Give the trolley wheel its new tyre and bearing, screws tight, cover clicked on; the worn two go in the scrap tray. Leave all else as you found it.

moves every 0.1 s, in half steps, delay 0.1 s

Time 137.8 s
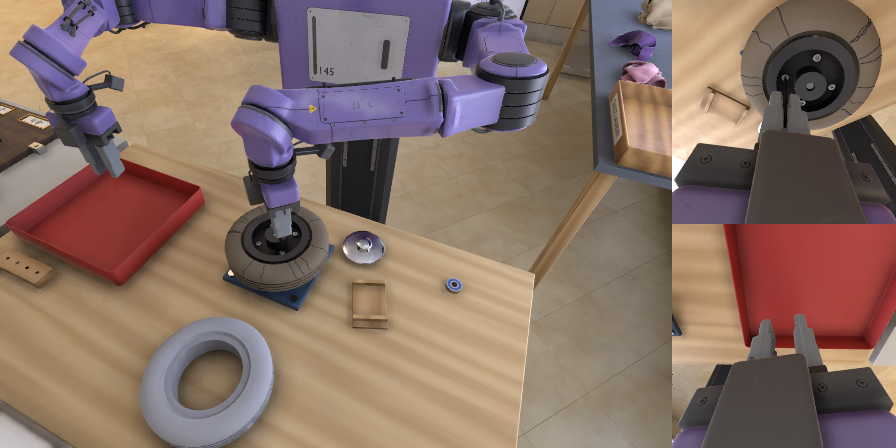C547 R394621394500600500402500522025e383571477 L479626360500600500474500597008e562567374

L499500494499664502500e498550499
L496500495500664500500e496550502
L495500497500664500500e492554504
L494500498500664500500
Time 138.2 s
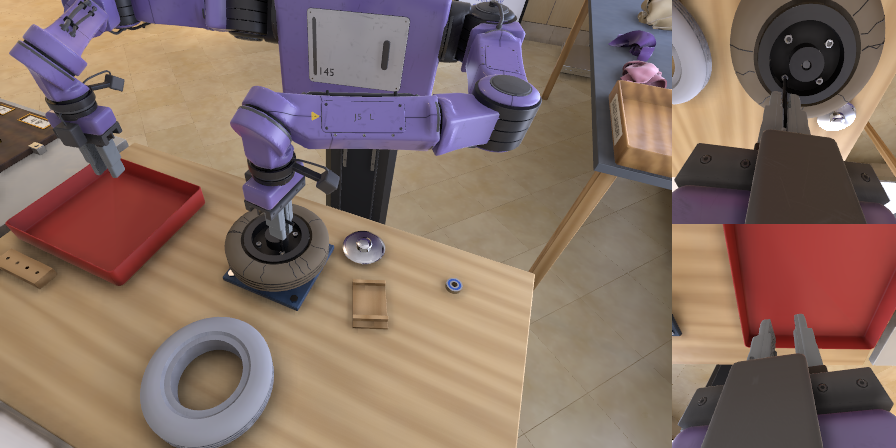C547 R394621394500600500402500522025e383572477 L479626360500600500559500581008e562575374

L496500499500664500500e490550507
L496500499499664502500
L494500501499664502500e486548510
L496500502499664502500e485548511
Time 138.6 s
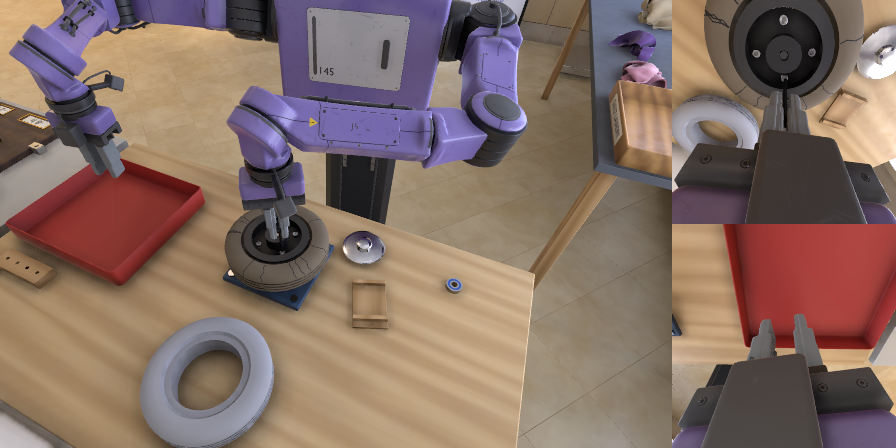C547 R394621394500600500402500522025e383571477 L478626359500600500600500505008e560582375

L495502504500664500500
L498502503500664500500e484548516
L498500506500664500500
L498500506500656500500
